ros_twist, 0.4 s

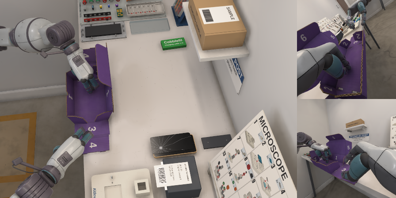R 732 -145 70, 12 77 -63, 85 25 47, 37, tips 22 29 153, 30 87 155, 6 86 155. L 796 101 22, 24 -13 -96, -44 87 -22, 0, tips 13 -51 149, 30 -54 152, 9 -54 85. Base. Camera 893 -789 1132, 9 59 -81, 99 -15 0

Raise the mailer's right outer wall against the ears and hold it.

right_twist: {linear: {x: 0.000, y: -0.001, z: 0.000}, angular: {x: -0.01, y: -0.02, z: 0.00}}
right_gripper: {position: 0.037}
right_thumb: {thumb_x: 0.000, thumb_y: 0.000, thumb_z: 0.000}
right_index: {index_x: 0.000, index_y: 0.000, index_z: 0.000}
right_middle: {middle_x: 0.000, middle_y: 0.000, middle_z: 0.000}
left_twist: {linear: {x: 0.001, y: 0.001, z: 0.008}, angular: {x: 0.00, y: 0.00, z: 0.00}}
left_gripper: {position: 0.000}
left_thumb: {thumb_x: 0.000, thumb_y: 0.000, thumb_z: 0.000}
left_index: {index_x: 0.000, index_y: 0.000, index_z: 0.000}
left_middle: {middle_x: 0.000, middle_y: 0.000, middle_z: 0.000}
cmd_vel: {linear: {x: 0.000, y: 0.000}, angular: {z: 0.000}}
